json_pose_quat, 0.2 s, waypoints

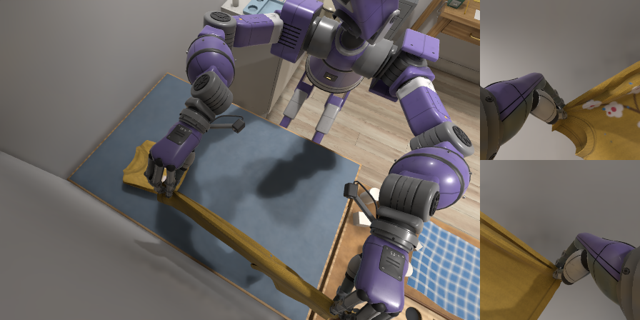R 802 -196 344, 67 0 -75, 75 -1 67, 0, tips 16 36 124, 22 50 125, 4 48 126, -12 47 122. L 826 183 355, 66 0 -75, -75 0 -66, 0, tips 15 -36 125, 21 -51 126, 4 -50 127, -12 -47 122. Base. Camera 844 -18 785, -37 -17 -92, -49 87 3
{"right": {"position": [0.802, -0.196, 0.344], "rotation": [0.251, 0.662, 0.659, 0.254], "gripper": 0.000, "thumb": [0.016, 0.036, 0.124], "index": [0.022, 0.050, 0.125], "middle": [0.004, 0.048, 0.126], "ring": [-0.012, 0.047, 0.122]}, "left": {"position": [0.826, 0.183, 0.355], "rotation": [0.249, -0.661, 0.663, -0.248], "gripper": 0.000, "thumb": [0.015, -0.036, 0.125], "index": [0.021, -0.051, 0.126], "middle": [0.004, -0.050, 0.127], "ring": [-0.012, -0.047, 0.122]}, "base": [0.000, 0.000, 0.000]}

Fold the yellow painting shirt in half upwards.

{"right": {"position": [0.812, -0.196, 0.359], "rotation": [0.280, 0.651, 0.648, 0.281], "thumb": [0.022, 0.081, 0.097], "index": [0.017, 0.021, 0.109], "middle": [0.005, 0.034, 0.117], "ring": [-0.012, 0.048, 0.122]}, "left": {"position": [0.842, 0.182, 0.369], "rotation": [0.265, -0.658, 0.654, -0.263], "thumb": [0.022, -0.081, 0.098], "index": [0.018, -0.023, 0.111], "middle": [0.005, -0.034, 0.117]}}
